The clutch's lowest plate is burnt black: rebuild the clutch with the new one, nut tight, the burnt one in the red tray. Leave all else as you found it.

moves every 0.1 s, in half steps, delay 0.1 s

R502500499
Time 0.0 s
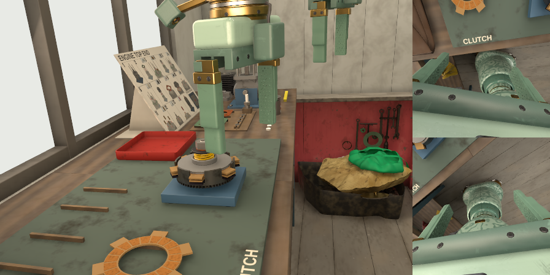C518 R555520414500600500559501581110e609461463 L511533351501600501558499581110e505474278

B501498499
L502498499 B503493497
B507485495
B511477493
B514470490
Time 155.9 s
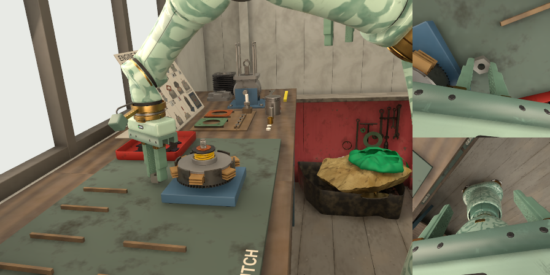C518 R592520503500600500572501569110e653462542 L470573423500600501431499572026e515480379

L521420492500500500500
L534430485e528468456
L546436478
L556440473498498499500
L560458474
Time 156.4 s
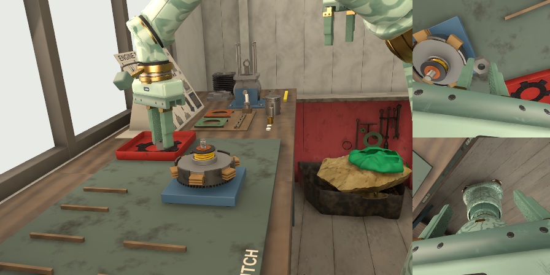C518 R592520503500600500572501569110e653462542 L478554420500600502431498572026e524471367

L560476474
L560490472
L560498472
L546504480
L524508488500498500500
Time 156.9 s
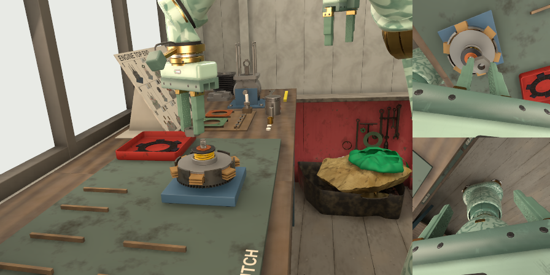C518 R592520503500600500572501569110e653462542 L494550413500600502431499572026e533467357

L510506495
hold
hold
hold
L500504500
L501506498
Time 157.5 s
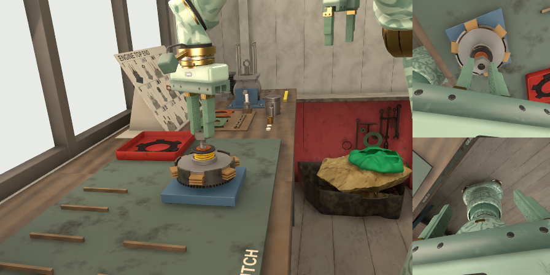C518 R592520503500600500572501569110e653462542 L496551412500600501430499572026e533467356

L502506499
L502504501
hold
L500500500
hold
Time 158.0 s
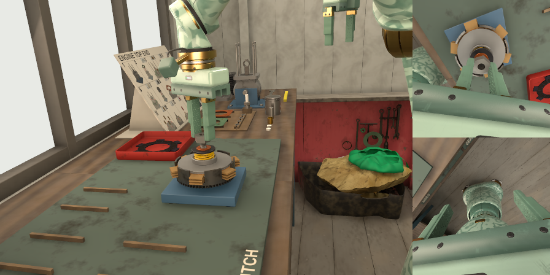C518 R592520503500600500572501569110e653462542 L496552412500600502430499571026e533468356

hold
L501504498
L501508498
L502510501
L502508501500508500500
L501504498500544500500
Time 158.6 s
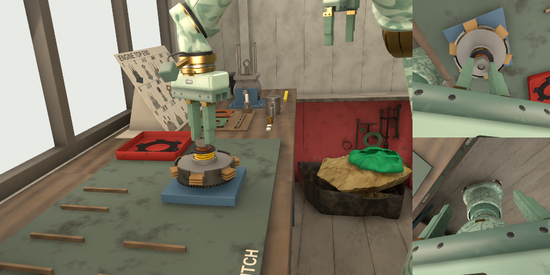C518 R592520503500600500572501569110e653462542 L496554412500600501432499573026e532469356

L501504498500584500500e492550472
L501504498498602499500
L501504498499606498500
L500504500498606499500e490558478
L500504500498608499500
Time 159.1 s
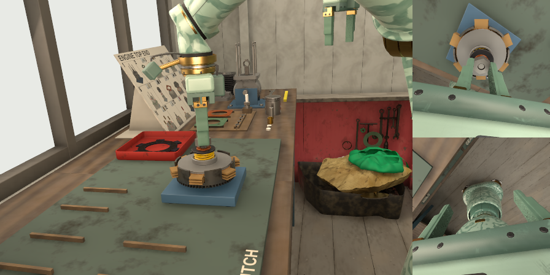C518 R592520503499600500572501569110e653462542 L496554412500600502504498600026e530479351

L500504500498606499500
L501504498498606499500e493552489
L501504498498606499500
L500504500498606499500
L500504500498606499500
